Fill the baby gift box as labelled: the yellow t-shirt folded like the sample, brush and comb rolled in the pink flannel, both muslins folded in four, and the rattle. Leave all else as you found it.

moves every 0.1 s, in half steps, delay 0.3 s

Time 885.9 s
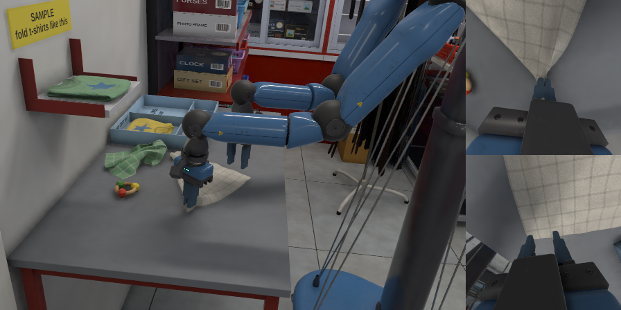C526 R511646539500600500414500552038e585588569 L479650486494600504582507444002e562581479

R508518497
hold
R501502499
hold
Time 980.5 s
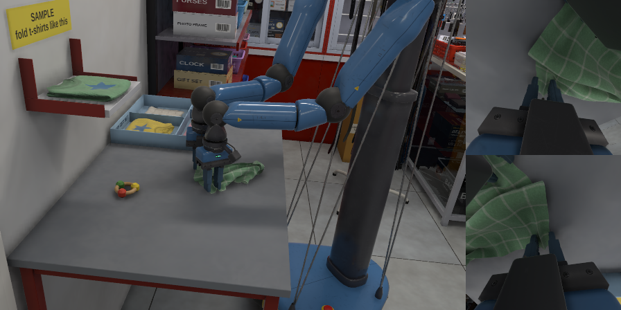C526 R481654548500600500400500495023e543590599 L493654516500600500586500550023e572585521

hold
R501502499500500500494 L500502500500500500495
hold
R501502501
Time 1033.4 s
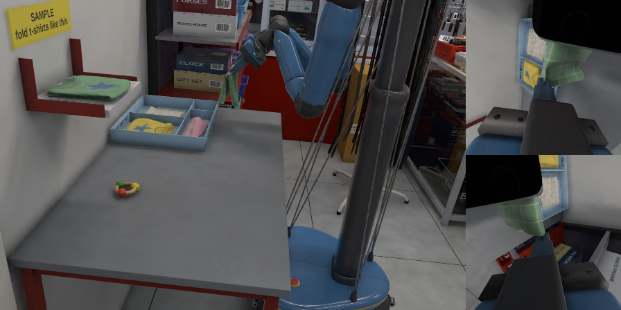C526 R504598671431572503428431507002e607605660 L501598640431572510572569494002e567603575

hold
hold
hold
hold
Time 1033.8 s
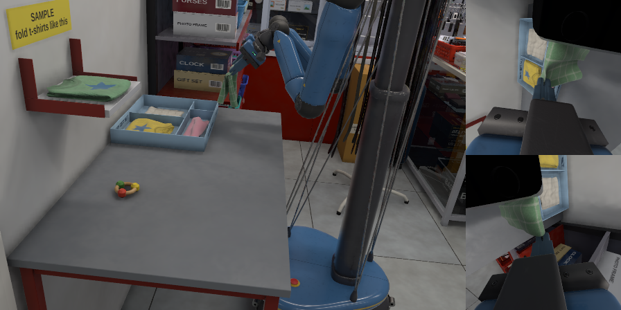C526 R504598671431572503428431507002e607605660 L501598640431572510572569494002e567603575

hold
hold
hold
hold
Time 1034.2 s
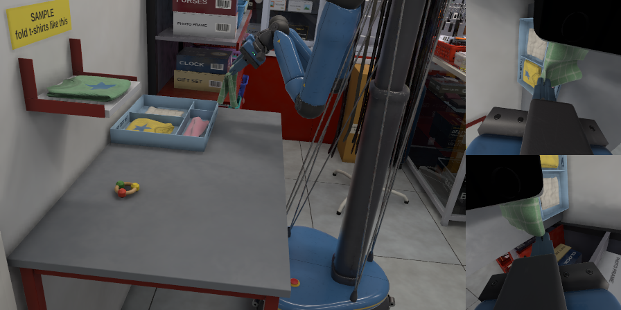C526 R504598670431572503428431507002e607605660 L501598640431572510572569494002e567603575

R500506500e500508500 L500506500e500508500
R500522500e500522500 L500522500e500522500
R500536500e501536499 L500536500e501536499
R500546500e506540500 L500546500e501542496
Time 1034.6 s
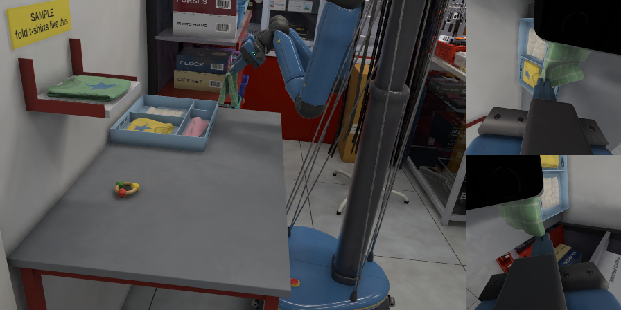C526 R504598671431572503428431507002e607605660 L501598640431572510572569494002e567603575

R500550500e508540500 L500550500e503542494
R500544500e503540500 L500544500e501540496
R500538500e500540500 L501538499e500540500
R500534500e497540500 L501536499e499540501
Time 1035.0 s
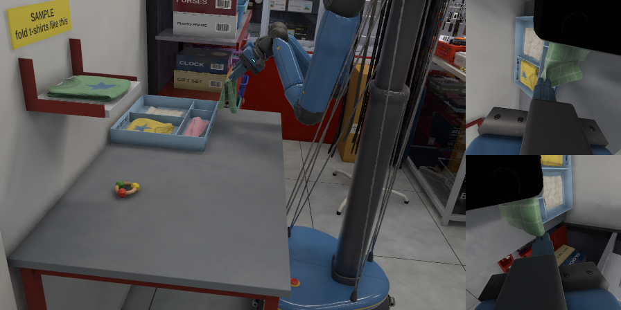C526 R504607671431572503428431507002e608614660 L501607640431572510572569494002e568612574

R500526500e490540502 L500526500e496538507
Re490524502 Le496522507
hold
hold
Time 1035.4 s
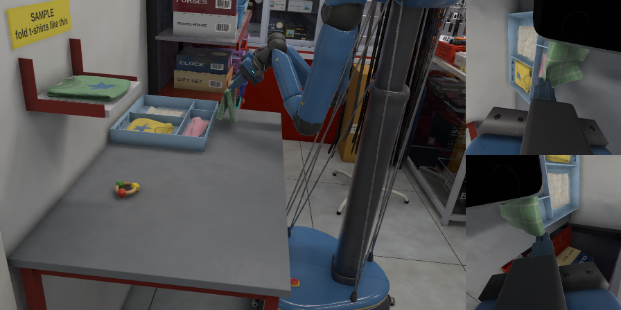C526 R504615670431572503428431507002e608620660 L501615640431572510572569494002e568618574

hold
hold
hold
hold
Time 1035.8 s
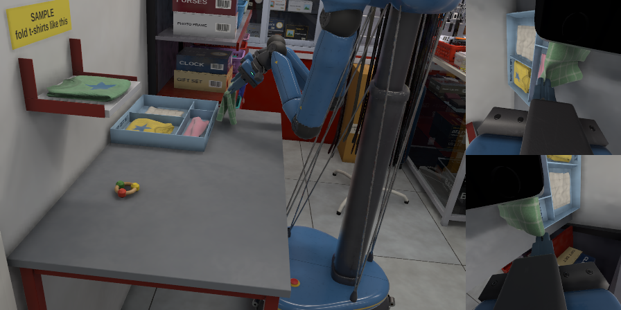C526 R504617671431572503428431507002e607623660 L501616640431572510572569494002e567621575

hold
hold
hold
hold
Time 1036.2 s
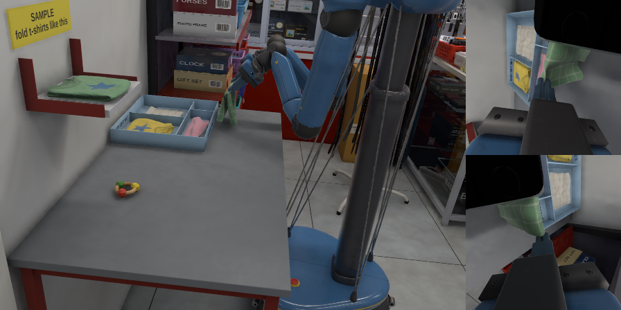C526 R504617671431572503428431507002e607623660 L501617640431572510572569494002e567621575

hold
hold
hold
hold
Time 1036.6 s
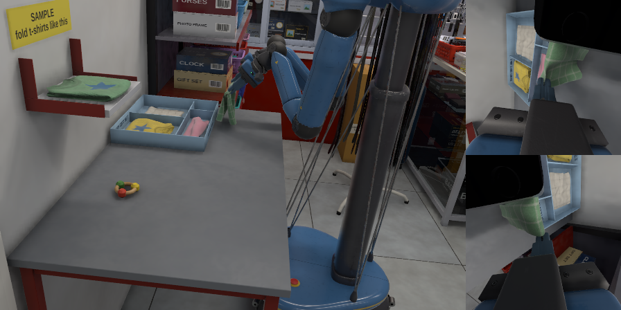C526 R504617670431572503428431507002e607623660 L501617640431572510572569494002e567621575

R486502501 L486504501
R470506500500500497500 L470506500500500497500
R459508501 L459508501
R453510501500500497500 L453510501500500497500
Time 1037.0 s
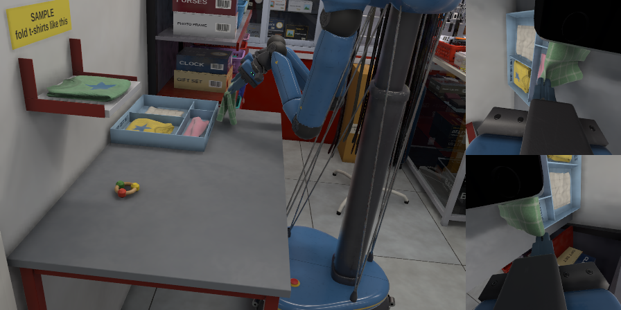C526 R504617671431572503428431507002e607623660 L501617640431572510572569494002e567621575

R449510500500498497500 L449510502500500497500
R446510500500498497500 L448510501498500496500
R446510500500500497500 L445510501
R445510501500500497500 L445512501500498497500
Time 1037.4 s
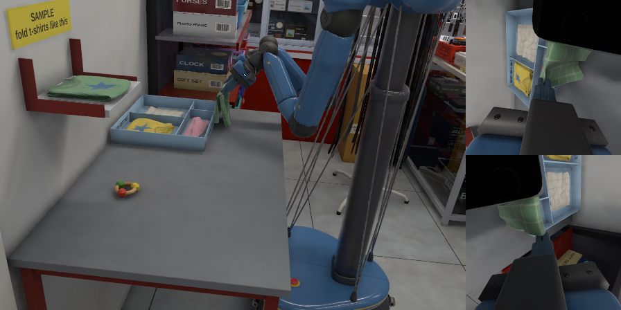C526 R495619671432574503427432507002e598623661 L493619640433573510573568494002e564620577

R446512503500500497500 L446512503501500496500
R448512504500500497500 L449512502500500494500
R449512502498500496500 L451512504
R452512502500500494500 L451514504500500497500
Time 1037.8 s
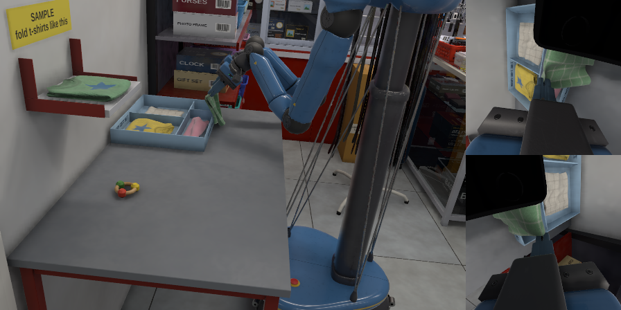C526 R483621671434575502425434506002e587622662 L481621641435575509575566494002e558619580

R453514504501500496500 L452514502500500494500
R452516505500500494500 L452516502500500494500
R451516504500500494500 L452516502500500494500
R452516505500500494500 L452516505500500494500
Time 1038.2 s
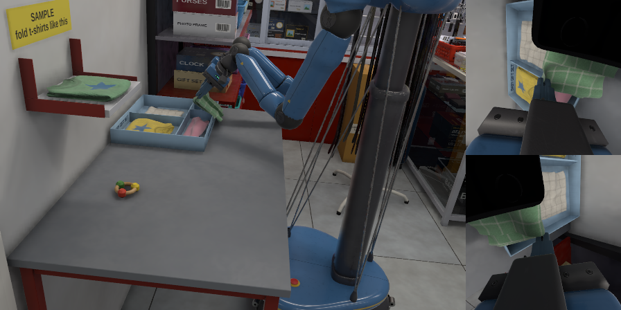C526 R472624672437578502422437506002e576620663 L469624641437577508577563494002e552616583

R453518504500500494500 L453518504500500494500
R455518502498500496500 L455518502500500494500
R456518503498500496500 L456518503501500496500
R456518503501500496500 L456518503501502496500
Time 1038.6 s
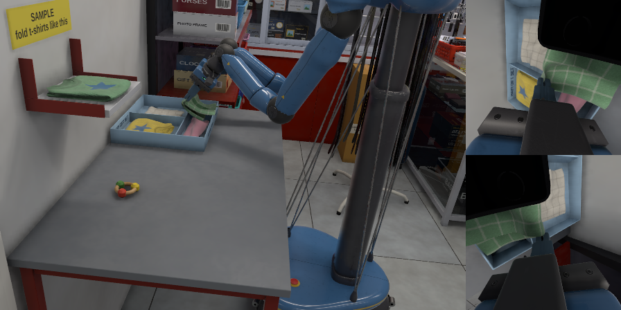C526 R459629673441581501419441506002e564615664 L457629643442581508581559494002e543612587

R458520502501500496500 L458520502500502497500
R458520502500500497500 L458520502500500497500
R459520503500500497500 L459520503500500497500
R461522505500500497500 L459522503498500496500
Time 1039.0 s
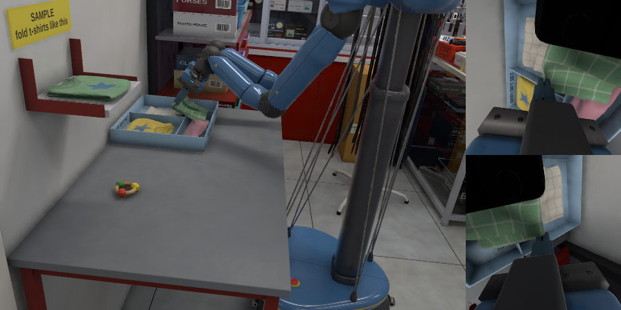C526 R450633673444583501417444506002e558612665 L448633643444583508583556493002e538609589

R462522503500500497500 L459522503500500497500
R462522503500500497500 L462522503500500497500
R465520503500500497500 L466520502500500497500
R469518501500500497500 L469518501500500497500
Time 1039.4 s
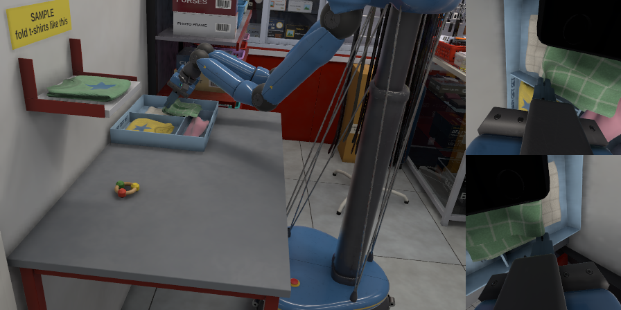C526 R440639674447585501416447506002e548606666 L437638644447585507584553493002e529602592

R472516501 L472516501500500497500
R472514501500500497500 L472514501
R473514503 L473514503501500499500
R475514501500500497500 L473514503500500497500
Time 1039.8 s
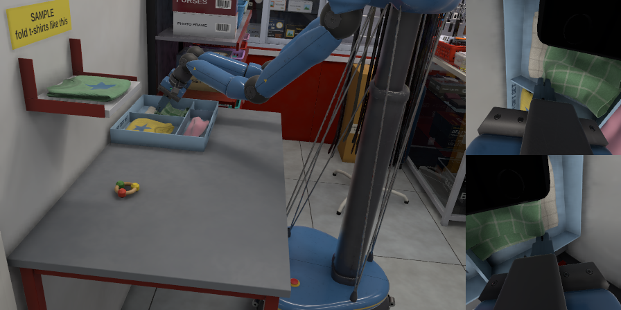C526 R432643675449586501414449506002e541600667 L429643645449586507586551493002e523597594

R477514501 L476512503500500497500
R477510501 L480512501500500497500
R483508501499500499500 L484510499
R489504501 L489504501
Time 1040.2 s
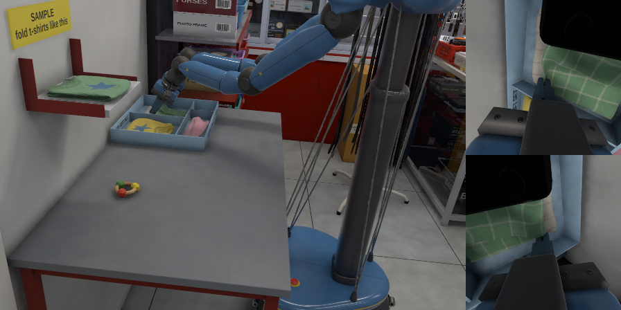C526 R427646675450587500413450506002e535594667 L424646645450587507586550493002e519592595

L494502500
hold
R500500500
hold
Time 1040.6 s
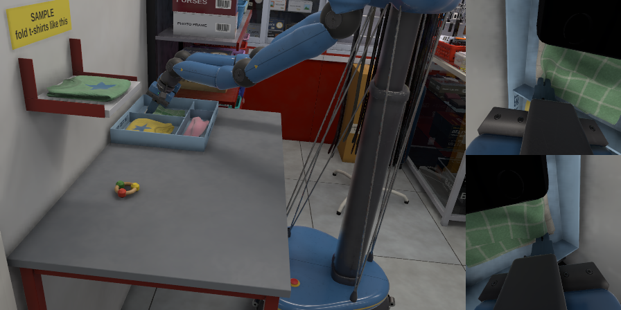C526 R422649676451587500413451507002e530588668 L420649645452587507587549493002e514586597

hold
R500500500501500499510 L500500500501500499510
R500498500501500499507 L500498500501500499508
hold
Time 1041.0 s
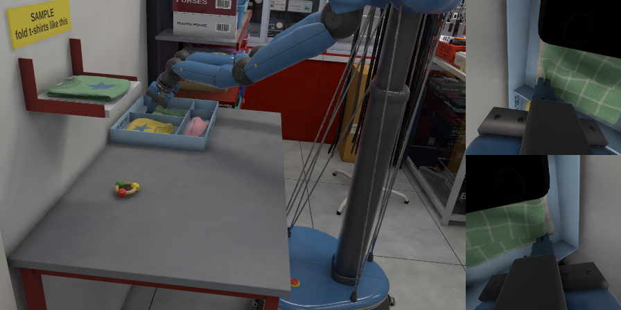C526 R422649676451587500413451507002e530588668 L420649645451587507587549493002e514585597

hold
hold
L500498500500500500497
hold
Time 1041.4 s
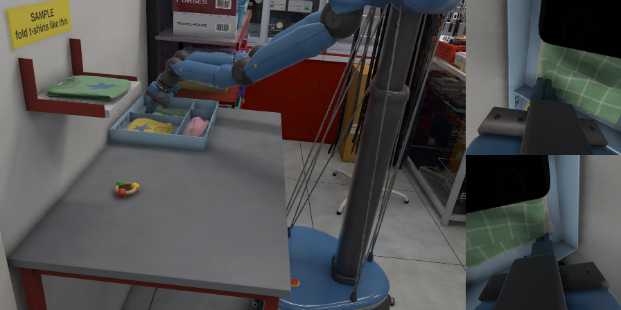C526 R422648676452588500413452506004e530587668 L420648645452587508587548493010e514585597

L500500500500500500506
hold
hold
hold
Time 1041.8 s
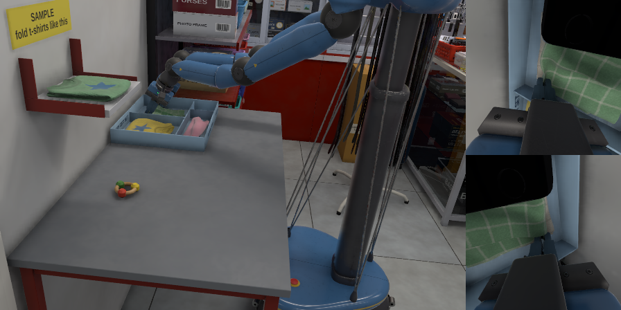C526 R422648676452588500413452506008e530587668 L420648645452587508587548493004e514585597

hold
R500498500500500500510 L500498500500500500508
hold
R500498500500500500513 L501498499500500500503
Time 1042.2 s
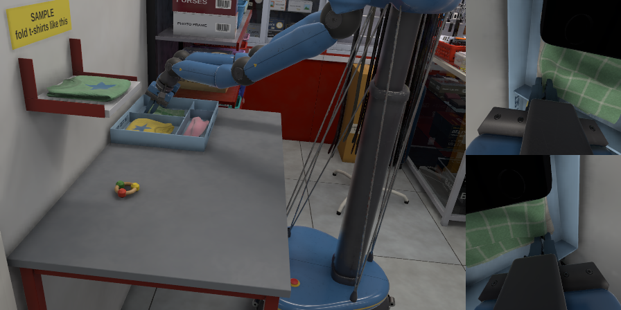C526 R422648676452588500413452506008e530587668 L419649645452587508587548493010e513585597

R500496500 L500496500
R500496500500500500509 L500496500500500500503
R500496500 L500496500
R497496500 L499496499
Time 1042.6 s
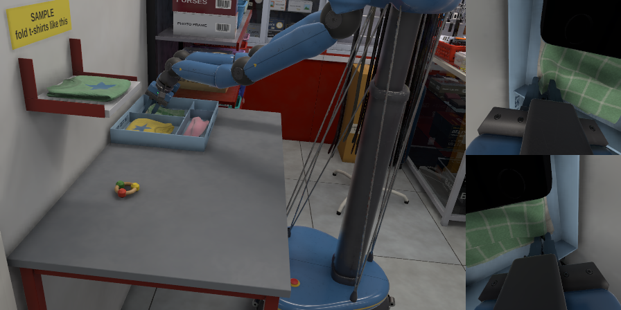C526 R422648676452588500413452506015e529587668 L419648645452587508587548493021e514585597

R494494500 L494494500
R493496499 L493496502
R489496501 L490498502499500499500
R489496501500500497500 L487496502
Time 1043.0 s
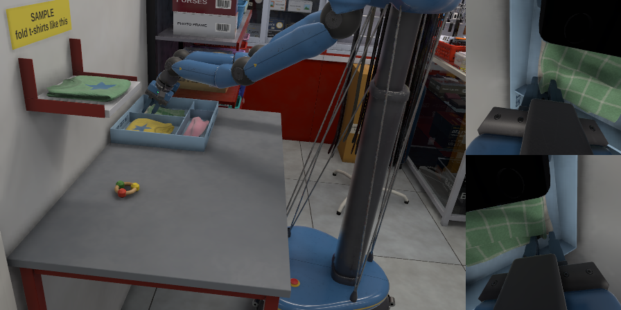C526 R422648676452588500413452506024e529587668 L419648645452587508587548493024e513585597

R490496502 L489494501500500497500
R494494500 L493494499
R497490500 L497490500
R500486500500500500503 L501486499
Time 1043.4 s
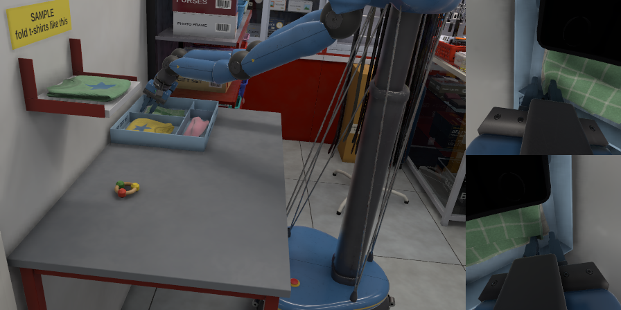C526 R419647676453588500412453507024e526582668 L417647646453588507588548493024e510580599

R501478499 L500478500500500503500
R503474500500500503500 L501474499500500503503
R503472500 L503472500
R503470500 L503470500
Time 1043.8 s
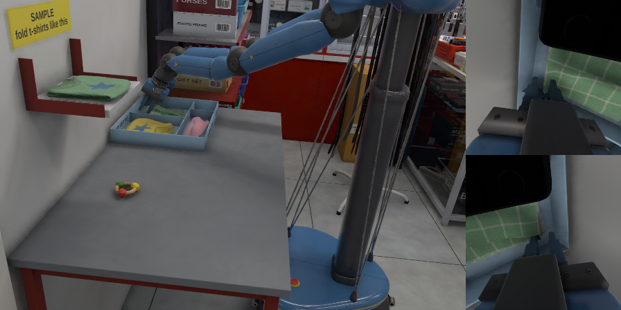C526 R418644676453588500412453507024e525581668 L416644646453588507588547493024e510579598

R508468500500500503500 L508468500500500503500
R517466499 L517464499500500503504
R527462497500502503500 L528462499500500503500
R535456497500500503503 L537458498500500503500
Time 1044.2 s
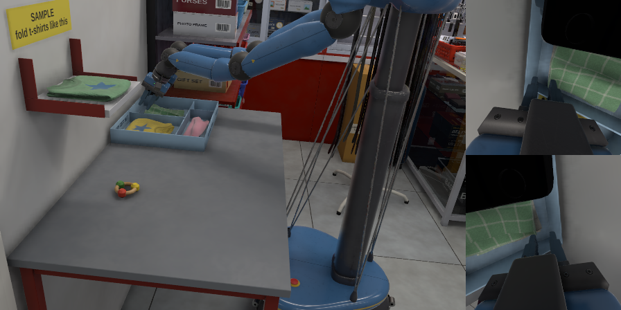C526 R419638676451587500413452506027e528585668 L416638646452588507587548493026e512583597

R544458497500500503500 L544458497500500503500
R547458496500500503500 L547456496499500504500
R547462496500500503500 L547460496499500504500
R544464497500500503500 L544464497500500503503
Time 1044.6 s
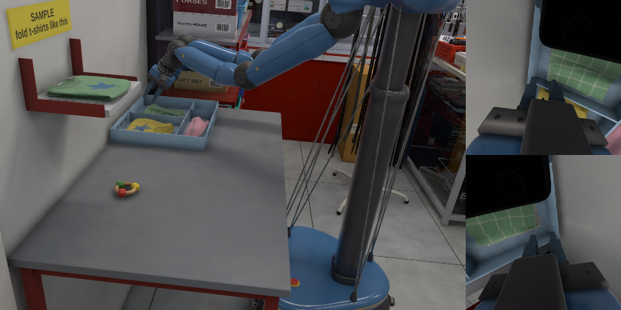C526 R424630675450586501414450507027e533592667 L422631645450587507586550493028e517589596

R535470497 L535472497
R525478499 L525480499
R513490498500500500500 L514490499
L504498498500500500500
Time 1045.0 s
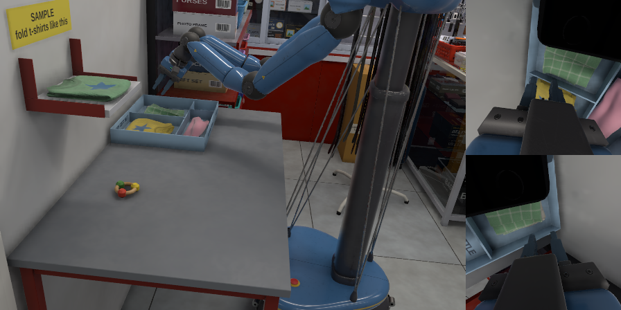C526 R435621675447585501415447507030e540599667 L432621644448585508585553493028e524597594

hold
R500498500
hold
hold
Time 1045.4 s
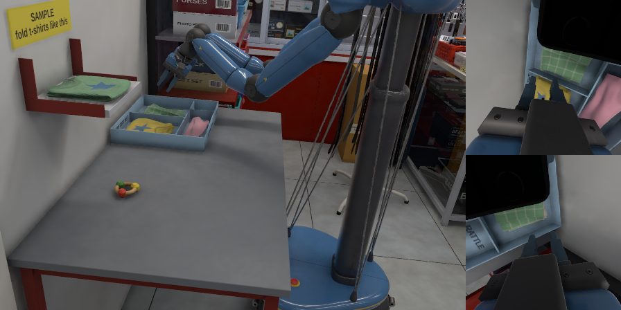C526 R438619674447585501415447507030e542601666 L436619644448585508585553493031e526598594

hold
R501502499499504499500 L505500483503496500500
R503506497497510497503 L511500464506492500500
R503506494496514496500 L515502454507488498500
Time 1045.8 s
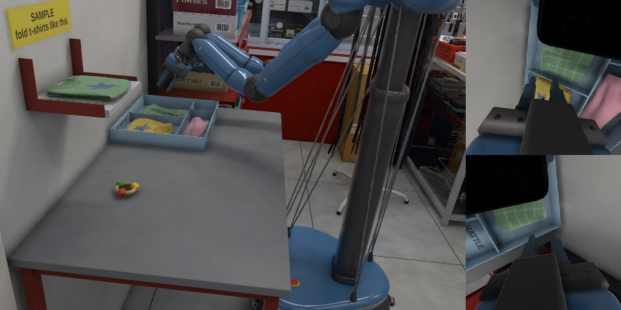C526 R438619674447585501415447507030e542601666 L436619644448585508585553493031e525598594

R503506494496516496500 L519502450507486498500
R503506494496518496500 L521502444507486498500
R504508496494520495500 L523502439507486498500
R504508496493522493500 L522502434508484497500
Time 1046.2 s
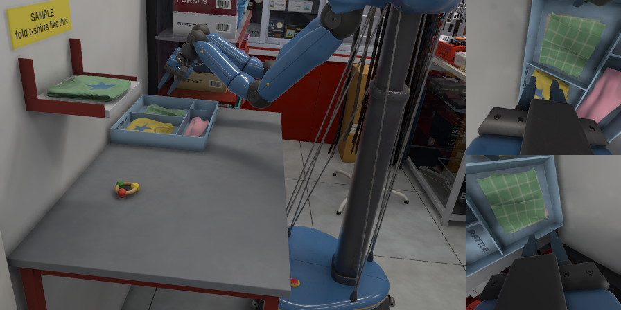C526 R439620674449586504415450517033e542601665 L439619635448585508585552503031e529603589

R505510494493524493500 L524504432510484498500
R507510493494524495500 L526504429510482498500
R507508493494524495503 L526504427511482497500
R504508493493524493500 L525502425511482497500
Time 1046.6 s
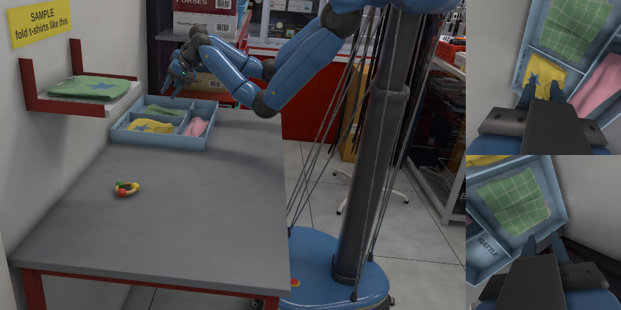C526 R439622673454588507417454531033e541600664 L443620622448585507585551514031e532608583

R504510493493524493504 L525504422510482495500
R505512491493524493500 L523506421510482495500
R505512491491524492500 L522506423510480498503
R505512491493526493500 L519504423510480498500
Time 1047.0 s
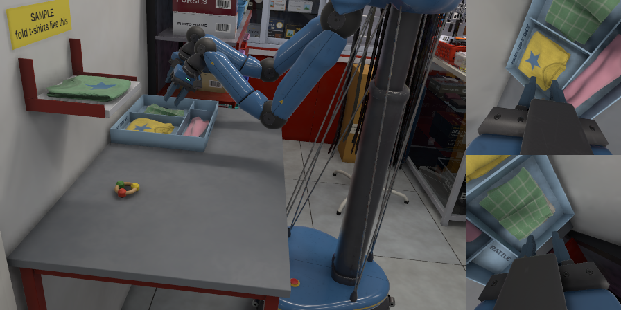C526 R440624671460591510423461551037e539598662 L450620603449586508583546532031e540615572

R505510491493526493500 L516504423511482497500
R507510493493524493500 L512504424511482497500
R505512491493522493503 L511506426508482497500
R505512491493522493500 L505504429508484497500
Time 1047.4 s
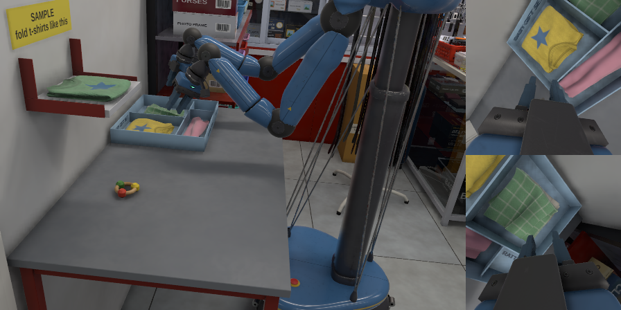C526 R441627669467594512432467565037e537597661 L453621588450586507578542546034e544617566

R505512491494522495500 L501506431508484497500
R504512490494520495500 L497506429508482497500
R504512490494518495500 L494508430508482497500
R504512490494518495500 L490510428510484498500
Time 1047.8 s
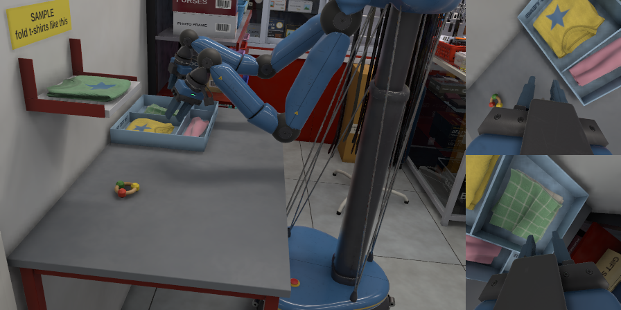C526 R443630667473596512443475578039e535595661 L455623572451587508573536559034e548619560

R504512490494520495500 L488512427510482498500
R504514490494520495500 L485514424510480498500
R505516488494520495503 L482516422510480498500
R505518488494520495500 L482516422511480497500
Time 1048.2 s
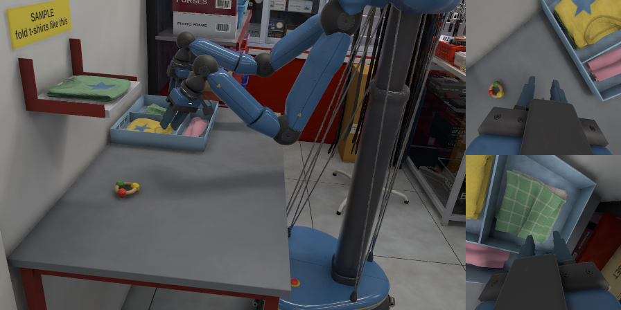C526 R443633665479597511455481587040e534593660 L453625556452587508565529570034e547619555

R504518487494522495500 L482516422511480497500
R504518487494522495500 L481518420510480498500
R505518486493520493500 L479518422510480498500
R505518486493520493500 L479518425511480497500
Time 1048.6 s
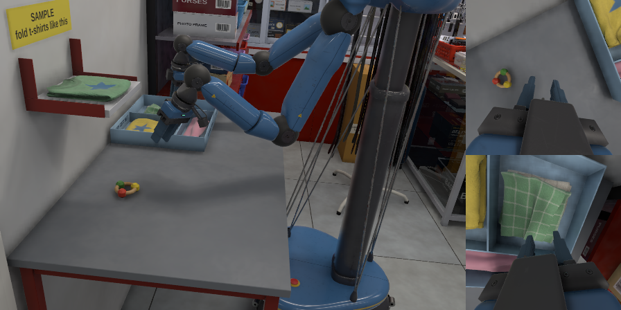C526 R444637662485598509469486594040e532591659 L449629538453588508553521582034e545618550

R504518487494520495500 L480518427511482497500
R504516487494520495500 L480518430510482498500
R504516487494518495500 L481516434508482500500
R504516487496518496500 L483516439507484498500
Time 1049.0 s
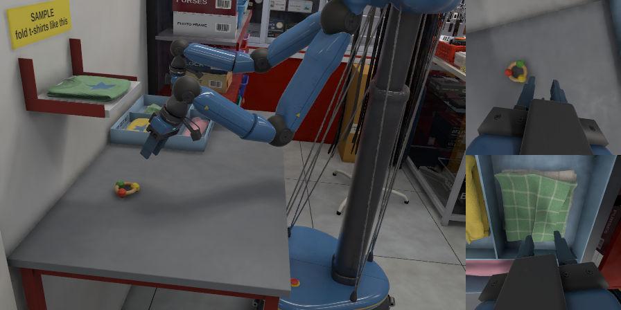C526 R445641659491599506484492598043e530589658 L444633521454588509541513590034e540615543

R502514489496516496503 L485514446507486498500
R504512490496514496500 L486512450507486498500
R502512491496512499500 L488510454507488498500
R501510493496510499500 L490508464506492500500
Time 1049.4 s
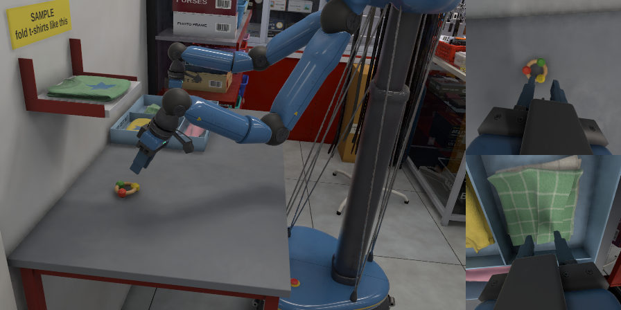C526 R446645656496600503498496600043e528586658 L440637507454588509529506595034e535612536

R501506496497508497500 L493506472503492500500
R501502499 L495504485
L498500496
hold
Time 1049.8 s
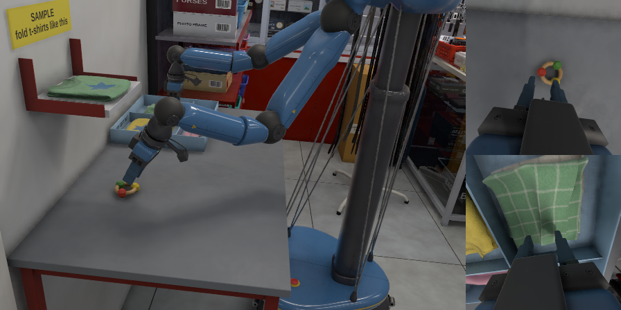C526 R446647655498600501507500600046e527585657 L437640497454588510522500598034e531608531

hold
hold
hold
R500506500
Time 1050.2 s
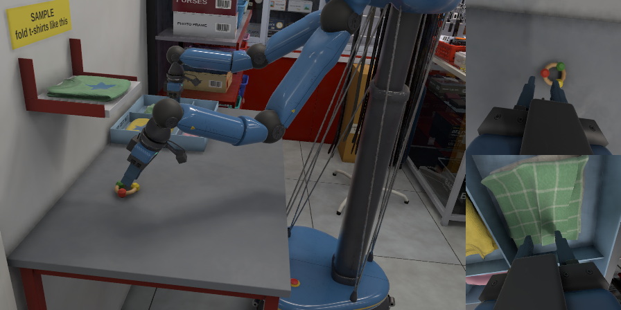C526 R446647654498600500508500600046e527584657 L437640496454588509520500598034e531607530

R501514501
R501516501
R501516501500500497500
R501512501
R500506500
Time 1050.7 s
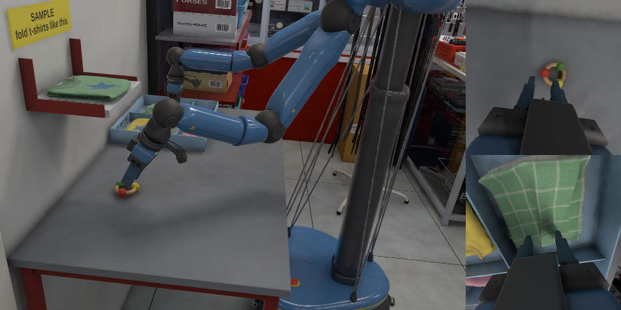C526 R446649655498600500508500600046e527584657 L437640496454588509520500598034e531607530

R501504501500500500497
R500502500
R500504500
R500502500500500500496
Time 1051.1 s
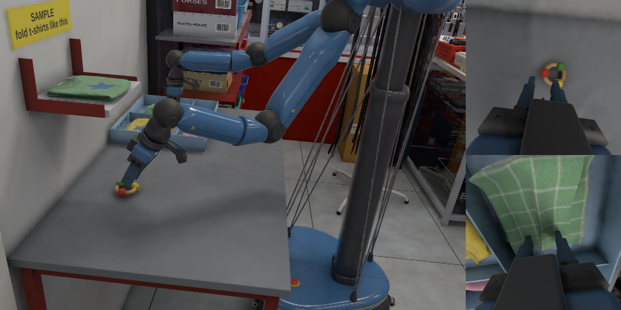C526 R446652655500600500508500600046e526583658 L437640496454588509520500598034e531607530

R501502501
R501502501500500500503
hold
hold
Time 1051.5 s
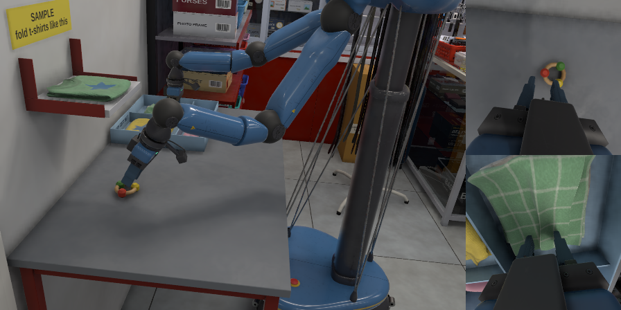C526 R446652655499600500508500600042e526582658 L437640496454588509520500598034e531607530

R501502499
hold
hold
hold
hold
